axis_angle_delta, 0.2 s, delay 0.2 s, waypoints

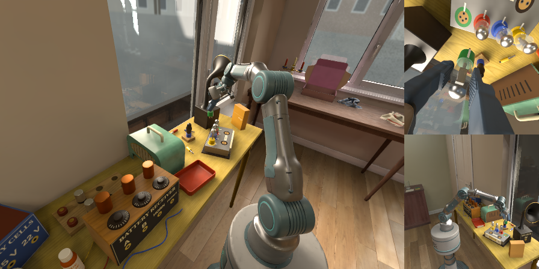R 422 -568 1172, 39 3 -92, -2 100 2, 35. Base. Camera 227 395 1645, 19 -81 -56, -95 -29 9

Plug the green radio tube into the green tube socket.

position: -5.2 -4.0 -6.7; rotation: -0.13 -0.40 0.91 7.0; gripper: 0.0
base: 0.0 0.1 0.0
